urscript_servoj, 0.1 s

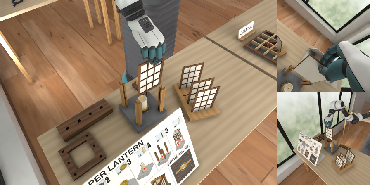R joints 70 41 62 34 -98 -18, 563 -563 397, 2 -1 -100, 100 -1 2, 0, tips 17 43 122, 22 58 124, 4 56 123, -10 41 66, -21 39 59. Torso joints 367. Base. Camera 896 -908 833, -47 39 -79, 67 74 -3
servoj([1.2168, 0.7235, 1.0869, 0.5995, -1.7087, -0.3144])
rq_move(255)
set_thumb([0.017, 0.043, 0.122])
set_index([0.022, 0.058, 0.124])
set_middle([0.004, 0.056, 0.123])
set_ring([-0.010, 0.041, 0.066])
set_little([-0.021, 0.039, 0.059])
set_torso([0.367])
set_base([0.000, 0.000, 0.0000])

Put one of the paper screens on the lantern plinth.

servoj([1.1537, 0.7651, 1.1492, 0.6821, -1.6740, -0.2762])
set_thumb([0.019, 0.055, 0.117])
set_index([0.021, 0.050, 0.121])
set_middle([0.005, 0.052, 0.121])
set_ring([-0.010, 0.041, 0.065])
